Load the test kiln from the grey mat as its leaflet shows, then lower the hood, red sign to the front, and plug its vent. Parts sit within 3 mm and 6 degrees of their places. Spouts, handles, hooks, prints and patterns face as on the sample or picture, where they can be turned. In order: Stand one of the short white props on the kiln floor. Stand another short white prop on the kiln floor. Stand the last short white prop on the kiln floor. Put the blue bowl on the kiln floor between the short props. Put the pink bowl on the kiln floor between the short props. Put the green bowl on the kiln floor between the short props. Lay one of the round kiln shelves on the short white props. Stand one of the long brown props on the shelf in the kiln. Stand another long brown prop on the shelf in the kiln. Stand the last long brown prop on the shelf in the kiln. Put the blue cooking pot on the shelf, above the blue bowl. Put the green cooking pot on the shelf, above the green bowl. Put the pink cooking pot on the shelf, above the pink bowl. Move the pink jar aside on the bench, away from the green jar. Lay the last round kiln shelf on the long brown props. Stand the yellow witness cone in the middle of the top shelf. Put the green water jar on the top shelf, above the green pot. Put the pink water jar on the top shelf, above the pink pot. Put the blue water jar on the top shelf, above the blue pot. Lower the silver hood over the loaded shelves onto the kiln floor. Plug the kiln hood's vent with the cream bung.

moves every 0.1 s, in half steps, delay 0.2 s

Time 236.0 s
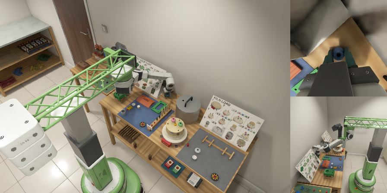C545 R544874627493597525595499531037e472785607

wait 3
R500478500500502500500
R500454498500506500500e492474514
R498428494500514500500e484458522
R498412484500522502500e476450524
R494406468500526502500e470448524
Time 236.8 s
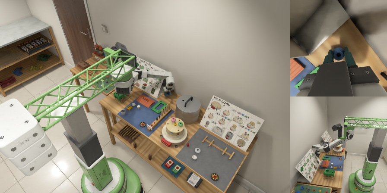C545 R544868627494597525596499528037e470780609

R491412448498528500500e470452520
R485430428498528500500e472460516
R483446412500528500500
R479460404500526502500
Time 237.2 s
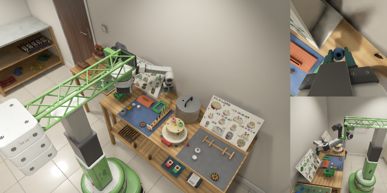C545 R542848618499597526600499508037e463770614

R479468400500524502500
R479476398498524502500e506490502
R481478396498524500500e516490500
R483476396500524500500e526494498
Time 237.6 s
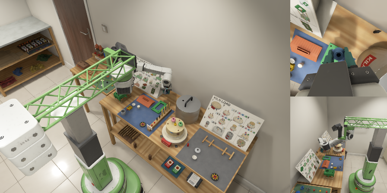C545 R538840597503597526599500488037e462767615

R487476396500524500500e540498494
R493476396500524502500e552500495
R495474396498524502500e564504487
R499474394498524500500e572504483
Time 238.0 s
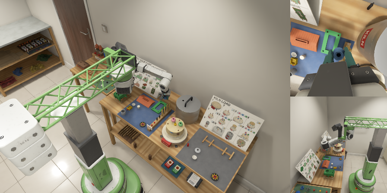C545 R534835575508597525596500470037e470766614

R503476394500524500500e586506475
R507476396500524500500e594506467
R511476396500524500500e600500461
R515476396500524500500e612476451
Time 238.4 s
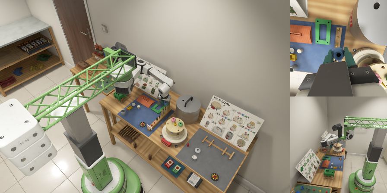C545 R534829552512597523589500454037e488767609

R519476396500524500500e615470441
R521474396498522500500e605478433
R521476396498522500500e603464423
R523480396500524500500e597464417
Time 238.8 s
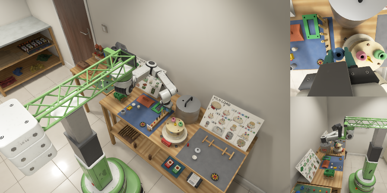C545 R537824530516597521579500438037e511762596

R523488398500524500500e583484411
R519504408498524500500
R517522424498526500500
R510538452500524500500
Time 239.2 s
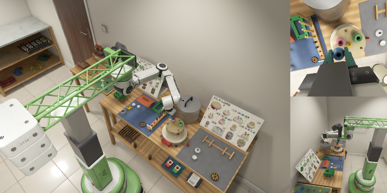C545 R542821507519597518567500426037e529758578

R504548478500518500500
R500546494500510500500e498520496
R500536500e496516502
R500520500e498508500
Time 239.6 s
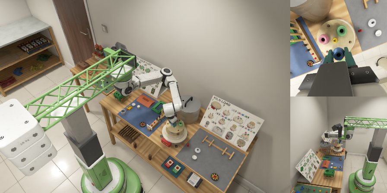C545 R544830498521597514555500416037e532763572

hold
hold
hold
hold
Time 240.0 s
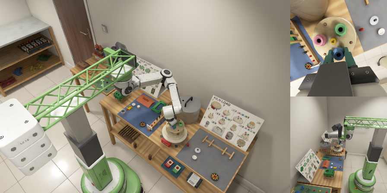C545 R544833498521597514554500416037e532764572

hold
R500506500
R500512502
R500514502
R500512500500500500510
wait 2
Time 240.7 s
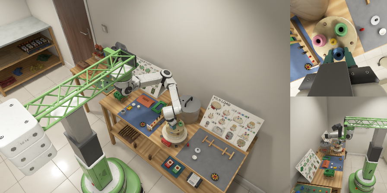C545 R544836499521597514554501416037e531766572

hold
hold
hold
hold
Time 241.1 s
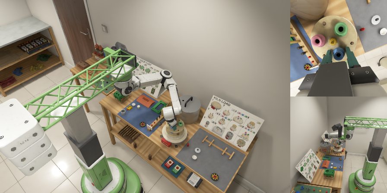C545 R544836499521597514554501416047e531766572

hold
R500480500
R500460500500502500500
R500452500500508500500e504470506
R500458500500516502500e504464506
R502466502502524502500
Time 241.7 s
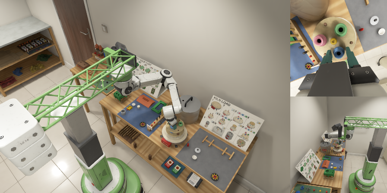C545 R544831499521597514553500415047e532762573

R502474504504532502497
R504476506504536502500
R508478508504538504500
R512480514504538504500
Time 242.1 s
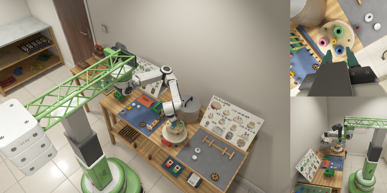C545 R544823499523597511532503405047e532756575

R512480516504536504500e486470526
R514482520504536502500e484468526
R516484522504538502500e480472532
R518486528504538504500e476476534
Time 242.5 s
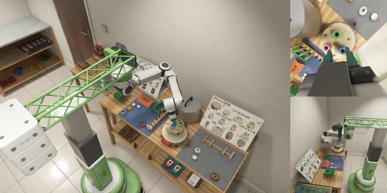C545 R547819502523597508508506400044e529749580

R520486530504536504500
R522488534504536504500
R526488536502536502500
R528490540502538502500
